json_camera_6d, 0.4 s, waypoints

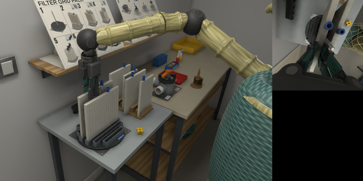R -198 6 949, -6 87 50, 82 32 -47, 13. Camera 734, 6 -87 -49
{"arm": {"position": [-0.198, 0.006, 0.949], "rotation": [0.565, -0.382, 0.731, 0.823, 0.322, -0.468], "gripper": 0.013}}

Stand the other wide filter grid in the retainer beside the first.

{"arm": {"position": [-0.200, 0.023, 0.960], "rotation": [0.562, -0.382, 0.734, 0.825, 0.325, -0.463], "gripper": 0.000}}
